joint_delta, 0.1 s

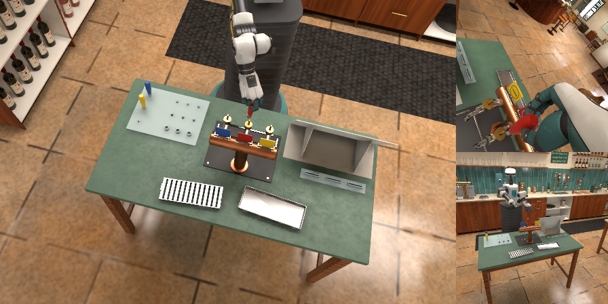R joints 59 -5 78 5 -100 -9, 648 -167 379, 2 0 -100, 97 26 2, 18, tips 14 29 124, 23 62 126, 6 62 125, -10 43 56, -22 42 51. Torso joints 437. Base. Camera 1432 -407 1552, -45 10 -89, 10 99 6

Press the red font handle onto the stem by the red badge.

R485499499502514494485t503527490i498482493m500488495r500500500l500500500 B500500500
